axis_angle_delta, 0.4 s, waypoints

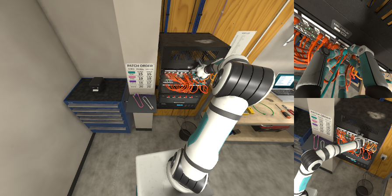R 679 -349 1343, 72 -5 -69, -34 -89 -29, 39, tips 0 -25 147, 31 -10 149, 15 23 147, -21 22 148, -25 -8 147. Base. Camera 23 173 1813, 68 -10 -73, -15 -99 0

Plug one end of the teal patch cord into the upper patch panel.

position: -7.1 0.8 2.5; rotation: 0.84 0.24 -0.48 0.2; gripper: 3.4; thumb: 0.0 0.1 0.0; index: -0.9 0.4 -0.3; middle: -0.1 -0.3 0.0; ring: 0.5 -0.1 -0.1; little: 0.2 0.1 0.0
base: 0.0 0.0 0.0
